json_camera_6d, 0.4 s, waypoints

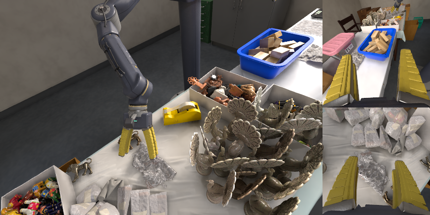R -81 170 587, 0 100 8, -97 -2 24, 90. L 755 -659 980, -38 87 -32, -85 -18 49, 110. Camera 613, -15 -68 -71
{"right": {"position": [-0.081, 0.170, 0.587], "rotation": [-0.245, 0.080, -0.966, -0.969, -0.019, 0.244], "gripper": 0.090}, "left": {"position": [0.755, -0.659, 0.980], "rotation": [-0.368, -0.460, -0.808, -0.851, -0.184, 0.492], "gripper": 0.110}}

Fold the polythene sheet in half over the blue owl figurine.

{"right": {"position": [-0.070, 0.185, 0.598], "rotation": [-0.451, 0.052, -0.891, -0.870, -0.247, 0.426], "gripper": 0.103}, "left": {"position": [0.755, -0.659, 0.980], "rotation": [-0.368, -0.461, -0.808, -0.851, -0.184, 0.492], "gripper": 0.110}}
